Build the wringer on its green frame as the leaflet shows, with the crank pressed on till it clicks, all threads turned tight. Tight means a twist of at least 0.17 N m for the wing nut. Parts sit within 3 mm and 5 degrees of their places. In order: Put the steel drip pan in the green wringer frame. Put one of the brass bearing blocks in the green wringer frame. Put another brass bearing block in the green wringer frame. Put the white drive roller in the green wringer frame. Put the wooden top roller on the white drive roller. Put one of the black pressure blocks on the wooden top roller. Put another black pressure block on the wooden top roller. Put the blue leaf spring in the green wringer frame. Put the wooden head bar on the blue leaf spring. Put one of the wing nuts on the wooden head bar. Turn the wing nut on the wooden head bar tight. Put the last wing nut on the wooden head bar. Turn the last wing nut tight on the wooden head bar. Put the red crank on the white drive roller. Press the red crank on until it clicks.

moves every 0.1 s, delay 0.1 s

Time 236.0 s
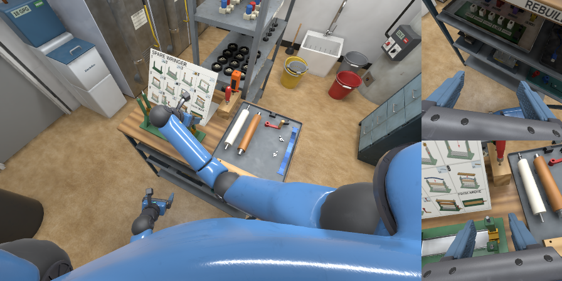C559 R480657374535576555588494453059e514638287 L440718301502574567599507489094e454641191

R531490539497500498500
R534492535497500499500
R539499529
R543507521501499500500
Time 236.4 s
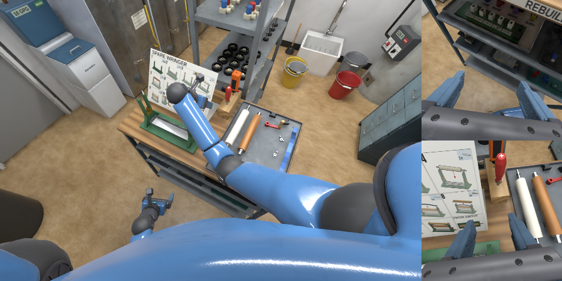C559 R494654391537578551588489454059e516633299 L440718301502574567599507489094e454641191

R544516507503499501500
R543523495505500502500
R542526489507500502500
R540527486508500501500
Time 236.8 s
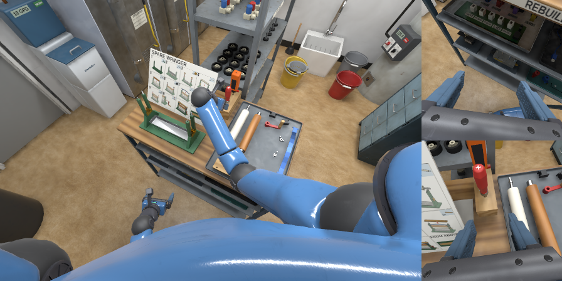C559 R513662393535576556589493454059e527639295 L440718301502574567599507489094e454641191

R537530485507500501500
R534533486506500501500
R529536491504500501500
R523537496503500500500
